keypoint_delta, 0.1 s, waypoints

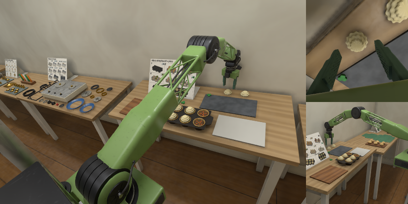R 451 759 1119, 0 100 -1, 60 0 -80, 70. Base. Camera 822, -11 58 81, 98 18 0

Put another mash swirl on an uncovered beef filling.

R494546498497500497503500503 B500500500
